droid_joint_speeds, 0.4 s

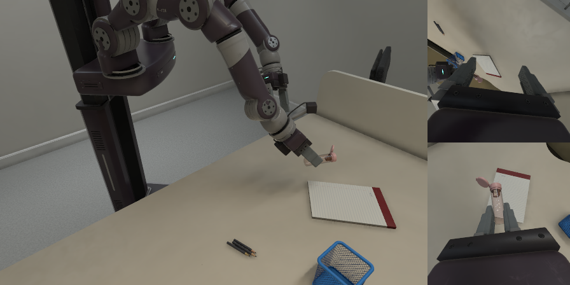R joints 22 54 26 71 120 23 23, 636 -347 133, 70 7 -71, 28 -94 17, 23. L joints -21 44 43 51 60 31 -59, 556 -106 158, 21 -55 -81, 55 75 -37, 94. Torso joints 754. Camera 451 -977 604, -12 82 -56, 99 12 -3

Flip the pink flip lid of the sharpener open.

[-0.12, 1.21, -1.23, -0.42, -1.17, -0.43, 1.89, 1.00, 0.00, -0.01, 0.01, 0.00, 0.01, 0.00, -0.01, 0.00, 0.000]
